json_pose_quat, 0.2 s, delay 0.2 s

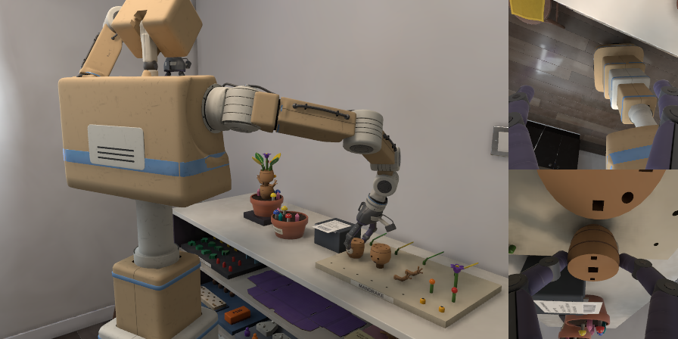R 410 -456 67, 16 37 -91, -92 39 0, 50, tips 0 -33 146, 0 33 146. L 404 244 505, 0 0 -100, 0 -100 0, 126, tips 0 75 146, 0 -74 147. Base. Camera -841 -809 565, 85 49 -20, 50 -87 -1
{"right": {"position": [0.410, -0.456, 0.067], "rotation": [0.173, -0.541, 0.815, 0.115], "gripper": 0.050, "thumb": [0.000, -0.033, 0.146], "index": [0.000, 0.033, 0.146]}, "left": {"position": [0.404, 0.244, 0.505], "rotation": [0.001, -1.000, 0.000, 0.001], "gripper": 0.126, "thumb": [0.000, 0.075, 0.146], "index": [0.000, -0.074, 0.147]}, "base": [0.000, 0.000, 0.000]}

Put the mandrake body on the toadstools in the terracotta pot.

{"right": {"position": [0.412, -0.450, 0.118], "gripper": 0.036, "thumb": [0.000, -0.017, 0.142], "index": [0.000, 0.008, 0.139]}, "left": {"position": [0.403, 0.244, 0.505]}}
